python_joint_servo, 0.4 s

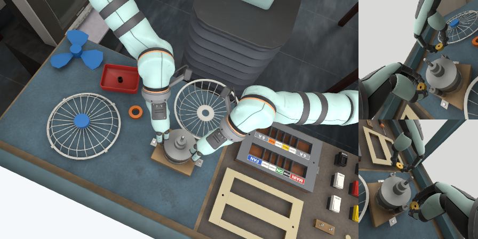R joints 91 45 -109 101 52 -42 91, 511 -78 136, 0 0 -100, 89 46 0, 14, tips 13 26 105, 20 54 105, 5 52 106. L joints 55 34 -59 96 59 -74 61, 517 40 135, 0 0 -100, -87 49 0, 14, tips 13 -25 104, 20 -52 105, 5 -52 105. Torso joints 298. Base. Camera 714 -15 756, -38 -5 -93, -38 92 11
right.servo_j([1.586, 0.789, -1.897, 1.759, 0.912, -0.733, 1.587])
right.gripper.move(0.014)
right.move_thumb(0.013, 0.026, 0.105)
right.move_index(0.020, 0.054, 0.105)
right.move_middle(0.005, 0.052, 0.106)
left.servo_j([0.967, 0.601, -1.022, 1.671, 1.022, -1.285, 1.060])
left.gripper.move(0.014)
left.move_thumb(0.013, -0.025, 0.104)
left.move_index(0.020, -0.052, 0.105)
left.move_middle(0.005, -0.052, 0.105)
torso.move(0.298)
base.move(0.000, 0.000, 0.000)

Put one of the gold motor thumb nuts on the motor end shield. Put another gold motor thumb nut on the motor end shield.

right.servo_j([1.574, 0.748, -1.900, 1.729, 0.892, -0.736, 1.614])
right.gripper.move(0.000)
right.move_thumb(0.013, 0.035, 0.102)
right.move_index(0.020, 0.050, 0.104)
right.move_middle(0.005, 0.048, 0.104)
left.servo_j([0.956, 0.579, -1.032, 1.660, 0.994, -1.280, 1.071])
left.gripper.move(0.000)
left.move_thumb(0.013, -0.033, 0.102)
left.move_index(0.019, -0.048, 0.104)
left.move_middle(0.005, -0.047, 0.103)
